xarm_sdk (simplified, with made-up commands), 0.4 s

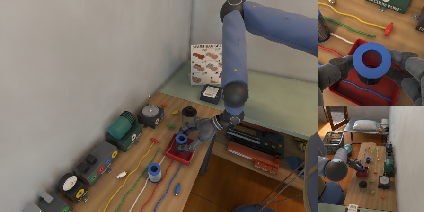R 614 77 89, 63 34 -70, 47 -88 0, 47, tips 0 -35 176, 15 34 177, -15 35 178. Camera 399 528 725, 46 -61 -64, -82 -57 -5
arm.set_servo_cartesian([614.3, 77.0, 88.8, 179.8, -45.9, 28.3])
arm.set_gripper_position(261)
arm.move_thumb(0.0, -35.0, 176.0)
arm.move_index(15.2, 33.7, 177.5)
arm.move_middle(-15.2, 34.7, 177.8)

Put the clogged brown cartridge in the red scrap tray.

arm.set_servo_cartesian([614.0, 77.2, 61.2, 180.0, -45.9, 28.2])
arm.set_gripper_position(180)
arm.move_thumb(0.0, -32.0, 176.0)
arm.move_index(15.2, 31.7, 177.5)
arm.move_middle(-15.2, 31.7, 177.8)
